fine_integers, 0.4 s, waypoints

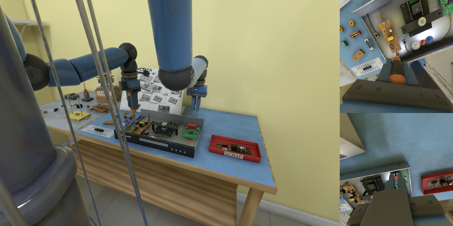R 460 -393 114, 0 0 -100, -42 -91 0, 11. L 393 -85 164, -1 0 -100, -84 -54 1, 29. Base. Camera -272 -214 436, 90 -6 -43, -6 -100 1
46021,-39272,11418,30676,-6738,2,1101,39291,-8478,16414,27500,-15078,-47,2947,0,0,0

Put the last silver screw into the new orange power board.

46011,-39272,11427,30676,-6738,0,1101,39307,-8490,15986,21729,-22630,-75,13,6,2,1
